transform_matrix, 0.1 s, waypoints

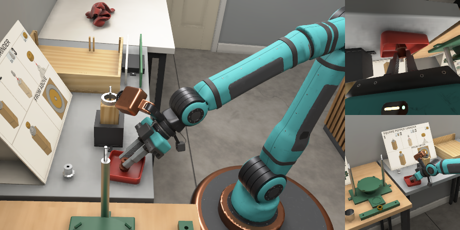R 582 153 38, 72 21 -66, -28 96 0, 20. Camera 643 882 724, -19 -79 -58, -98 15 12
matrix: -0.632 -0.283 0.722 0.582 -0.186 0.959 0.213 0.153 -0.753 0.001 -0.658 0.038; gripper: 0.020

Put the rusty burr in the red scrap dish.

matrix: -0.634 -0.271 0.724 0.582 -0.178 0.962 0.205 0.153 -0.752 0.002 -0.659 0.038; gripper: 0.048
